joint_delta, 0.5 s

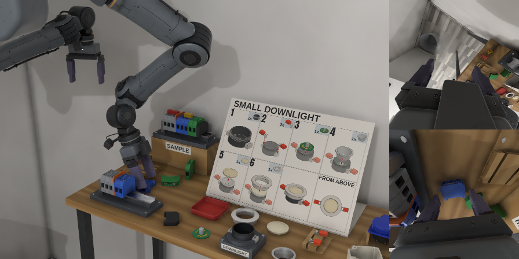R joints 37 49 -95 101 -68 -53 -122, 227 -327 32, -3 -34 -94, 100 -7 -1, 70. L joints 24 -11 -40 88 19 -114 24, 460 -55 268, 0 0 -100, 0 -100 0, 94. Torso joints 612. Base. Camera -1054 -744 707, 91 19 -36, 20 -98 0

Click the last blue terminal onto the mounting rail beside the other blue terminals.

R493488491470540498469460 B500500500
